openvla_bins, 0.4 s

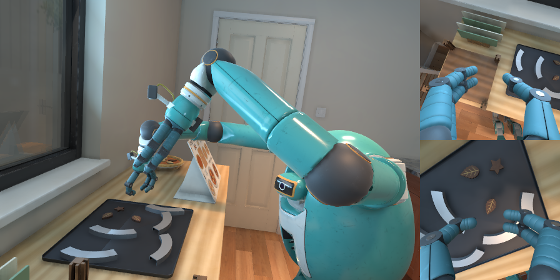R -256 190 1050, -23 95 21, 48 -8 87, 41, tips 0 -30 130, 12 29 131, -12 28 130. L -128 39 590, -62 79 4, -15 -17 97, 44, tips 0 31 146, 12 -30 146, -12 -30 146. Base. Camera 496, 10 -98 -17

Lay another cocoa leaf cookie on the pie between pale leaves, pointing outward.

121 182 136 117 167 109 84 128 128 128 128 128 128 128 128 128 128 128 128 128 128 128 89 128 128 128 128 128 128 128 128 128 128 128 128
